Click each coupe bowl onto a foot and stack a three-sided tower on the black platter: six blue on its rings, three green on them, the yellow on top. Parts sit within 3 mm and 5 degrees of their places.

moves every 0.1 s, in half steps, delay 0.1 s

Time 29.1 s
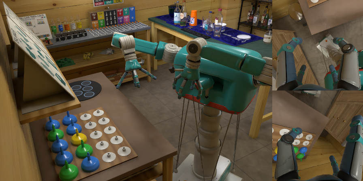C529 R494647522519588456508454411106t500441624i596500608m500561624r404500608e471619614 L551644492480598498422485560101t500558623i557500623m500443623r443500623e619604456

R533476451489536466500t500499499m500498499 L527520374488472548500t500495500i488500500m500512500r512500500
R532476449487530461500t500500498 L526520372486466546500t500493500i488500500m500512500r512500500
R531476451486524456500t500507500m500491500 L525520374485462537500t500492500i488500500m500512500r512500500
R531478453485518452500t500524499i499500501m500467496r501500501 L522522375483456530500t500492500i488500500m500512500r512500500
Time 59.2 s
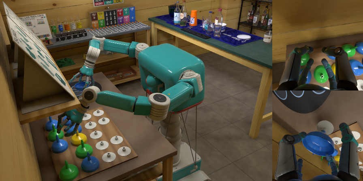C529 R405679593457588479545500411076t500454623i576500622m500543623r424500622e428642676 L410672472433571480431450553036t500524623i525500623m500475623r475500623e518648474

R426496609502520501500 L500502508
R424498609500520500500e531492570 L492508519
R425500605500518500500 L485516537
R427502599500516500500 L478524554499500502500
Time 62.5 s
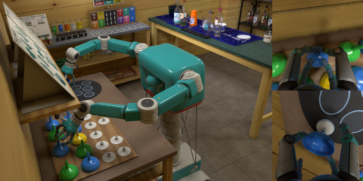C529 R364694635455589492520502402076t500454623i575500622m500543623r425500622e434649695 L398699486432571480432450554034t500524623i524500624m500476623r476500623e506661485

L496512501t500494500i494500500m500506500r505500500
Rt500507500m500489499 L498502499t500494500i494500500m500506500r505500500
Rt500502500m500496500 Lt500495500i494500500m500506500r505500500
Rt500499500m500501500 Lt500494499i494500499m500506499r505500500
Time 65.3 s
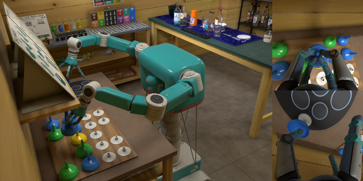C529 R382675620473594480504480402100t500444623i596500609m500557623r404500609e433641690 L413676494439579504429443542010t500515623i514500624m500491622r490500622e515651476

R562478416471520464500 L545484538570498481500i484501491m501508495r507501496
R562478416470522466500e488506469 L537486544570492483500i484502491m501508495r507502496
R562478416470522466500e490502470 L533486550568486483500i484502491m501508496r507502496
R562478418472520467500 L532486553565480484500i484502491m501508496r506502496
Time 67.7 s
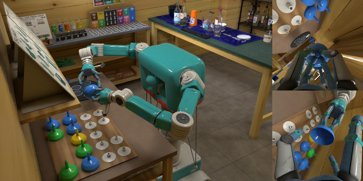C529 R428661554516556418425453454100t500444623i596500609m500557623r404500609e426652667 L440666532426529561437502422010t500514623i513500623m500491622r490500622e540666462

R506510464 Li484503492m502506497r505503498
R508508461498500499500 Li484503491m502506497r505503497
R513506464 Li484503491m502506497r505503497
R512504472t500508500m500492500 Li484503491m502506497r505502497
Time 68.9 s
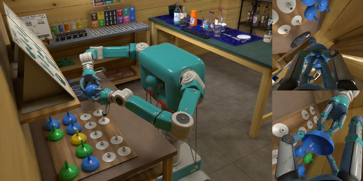C529 R430664542516555418425453454080t500450624i594500610m500543623r406500610e425653656 L440666532426529561437502422010t500514623i513500623m500491622r490500622e540666462

Rt500511499i495500504m500484497r505500504 Li483503491m502506497r505502498
Rt500511499i495500504m500484497r505500504 Li484503491m502506498r505502498
Rt500511499i494500504m500484497r506500504 Li484503491m502506498r505502498
Ri494500504r506500504 Li484503490m502506497r505502497
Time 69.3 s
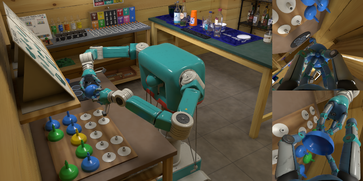C529 R430664542516555418425453454075t500452623i588500615m500541623r412500615e425653656 L440666532426529561437502422010t500514623i513500623m500491623r490500622e540666462

Ri495500503r505500503 Lt500494497i491502496m501503498r503501499
Ri495500503r505500503 Lt500499500i500500501m500500499r499500500
Lt500502500i501500500m500498500r498500500
Ri496500502r504500502 Lt500503500i502500499m500497500r497500500
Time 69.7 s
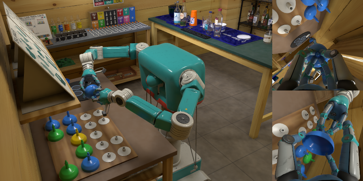C529 R430664542516555418425453454075t500452623i582500619m500541623r418500619e425653656 L440666532426529561437502422011t500515624i515500624m500490622r490500622e540666462

hold
hold
R501496502i497500501r503500501 L502496499t500507500i508500500m500490501r491500501
R498496506 L504498493t500507500i509500500m500488501r489500501
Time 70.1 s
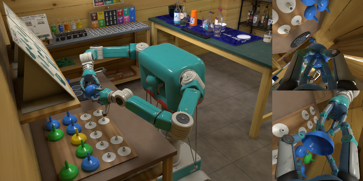C529 R430664542516555418425453454076t500452623i579500621m500541623r421500621e425653656 L440666532426529561437502422017t500518623i517500623m500487622r487500622e540666462

R497496510499498502500 L513498483r490500501
R495496511501494504500i498500501r502500501 L525498472i503500500
R497498503504488514500 L536496463492500500500i501500500r497500500
R498504491505480525500 L542494456482500499500
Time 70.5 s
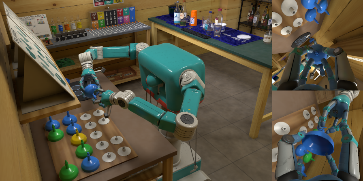C529 R429664544517556419427452451076t500451623i576500622m500541623r424500622e425653657 L444666526426529560437501422034t500524623i524500623m500476623r477500623e545666461

R505510476508468536500 L544494459468500497500m500499500r499500500
R509514461512460545500 L539496468452502494500
R512516453512454552500 L535498475439504494500
R512518452514452552500 L532500478433506495500
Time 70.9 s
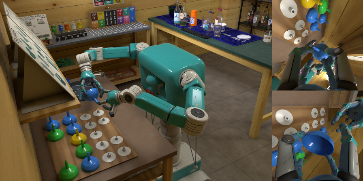C529 R430667538519567429459439432076t500451623i575500622m500541623r425500622e426652647 L452666518427547549437480425035t500524623i524500623m500475623r476500623e554658458

R512520452513452554500 L529502479428510495500
R512518452513452554500 L528504481428516497500
R512518452513454554500e534468427 L530504482432520498500
R514520452513454554500 L530504482434524497500
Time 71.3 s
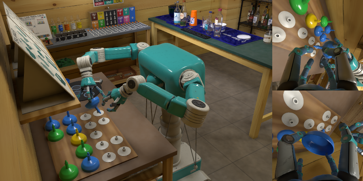C529 R432673527513581444512442419076t500451623i575500622m500541623r425500622e431647629 L458668512431568524430446453035t500524623i525500623m500475623r476500623e553647458

R514520454514452552500 L530504482436530498500
R514522454514452552500 L528504481438534498500
R512524460511452553500 L529506479440538499500e516478503
R511528470511452553500 L529506479442542497500
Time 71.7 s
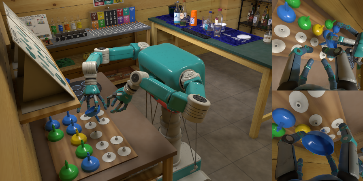C529 R434678517497589455560466428076t500451623i575500622m500541623r425500622e441642614 L465670507434575504424434500035t500524623i525500623m500475623r476500623e554642459

R510532482511458547500 L528504481447542497500
R507530490509466540500 L528504481449544495500
R503522497506474529500 L525504485456540495500
R504512499504484516500 L520504489468530497500
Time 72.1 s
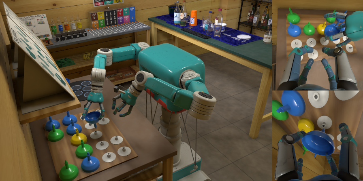C529 R435685514480589460586496448076t500451623i575500622m500541623r425500622e446642607 L471672502436576494432446549035t500524623i525500623m500475623r476500623e560639459

R502506501502494507500 L512502493480520496500
L507500496490510497500
hold
R501496502500500500500
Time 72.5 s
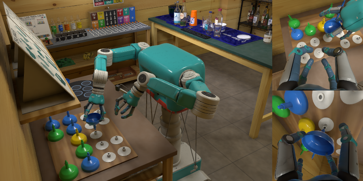C529 R435687513477589460588501453076t500451623i575500622m500541623r425500622e446643607 L473672501436577492438455564035t500524623i525500623m500475623r476500623e563638459

L502496501
hold
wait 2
R502504499498500501500
R505510497
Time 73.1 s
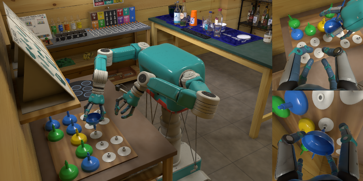C529 R435687513477589460588501453076t500451623i575500622m500541623r425500622e446643607 L473672501436577492438455564035t500524623i525500623m500475623r476500623e563638459

R504516499e500500500
R504518499499500502500e500504500
R502514501e498510499
R502510501e498508501 Le502498499
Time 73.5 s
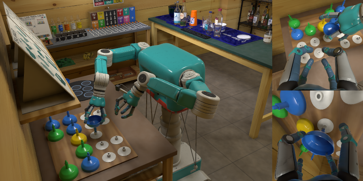C529 R435691513476588459588502453076t500451623i575500622m500541623r425500622e446644607 L473672501436577492438455564035t500524623i525500623m500475623r476500623e563638459

R500502500
hold
R501502502
hold
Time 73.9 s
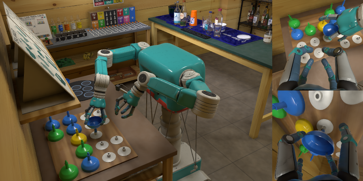C529 R435692513476588459588502453076t500451623i575500622m500541623r425500622e446645607 L473672501436577492438455564035t500524623i525500623m500475623r476500623e563638459

hold
hold
R502496501
R502494501
hold
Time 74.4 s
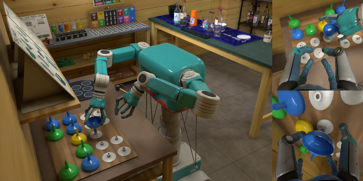C529 R435692513476588459588502453076t500451623i575500622m500541623r425500622e446645607 L473672501436577492438455564035t500524623i525500623m500475623r476500623e563638459

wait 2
R502500501t500506500m500492499
R502502501t500501500m500499500
R501502502t500499500m500502500
R499498502t500498500m500503500
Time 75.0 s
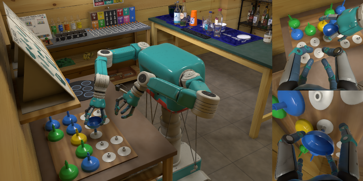C529 R435693513476588459588502453078t500450623i575500622m500541623r425500622e446645607 L473672501436577492438455564035t500524623i525500623m500475623r476500623e563638459

R497494503t500497501m500503500
R496490505498500499500t500491501i506500497m500510500r494500497
R494478507t500491500i512500494m500513500r488500494
R489470507t500494499i512500493r488500493
